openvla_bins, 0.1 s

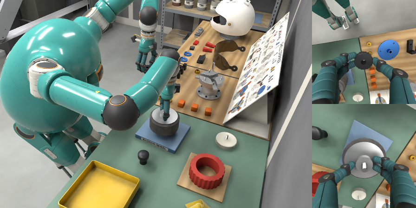R 35 32 1047, -5 77 63, -1 -63 77, 41, tips 0 -29 145, 12 28 146, -12 28 146. L -38 -161 1187, -4 77 64, 59 -50 64, 34, tips 0 26 145, 12 -25 146, -12 -25 146. Base. Camera 800, 4 -78 -63

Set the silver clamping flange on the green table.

128 128 128 128 128 128 64 128 129 128 128 127 128 128 127 128 128 128 128 128 128 128 40 128 128 128 128 128 128 128 128 128 128 128 128
